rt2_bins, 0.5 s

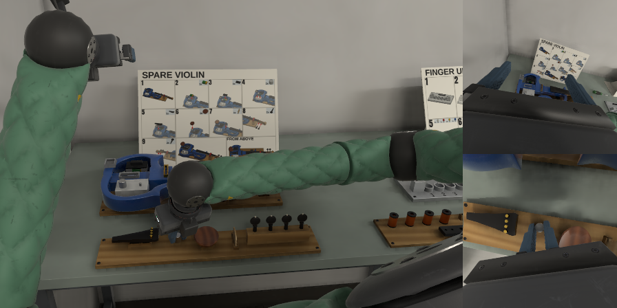R 742 182 878, 42 -1 -91, -1 -100 0, 17. L 806 291 1283, 85 -39 -36, -40 -92 6, 110. Base. Camera 16 451 1503, 77 -43 -47, -48 -88 1

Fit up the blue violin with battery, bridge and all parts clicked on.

0 136 130 168 128 128 128 254 128 128 128 128 128 128 0 128 128 128
